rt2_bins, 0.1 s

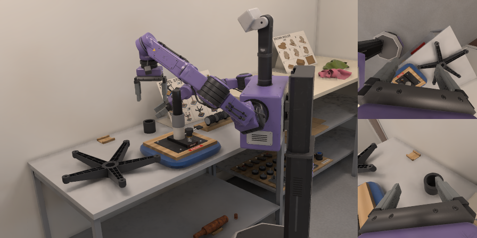R 704 -292 835, 76 37 -54, 45 -89 2, 90. L 440 344 1134, 0 0 -100, 98 17 0, 94. Base. Camera -206 1754 1600, 34 -88 -34, -94 -34 -6

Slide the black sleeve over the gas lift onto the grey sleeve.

0 135 123 121 129 126 124 12 128 128 128 128 128 128 0 128 128 128
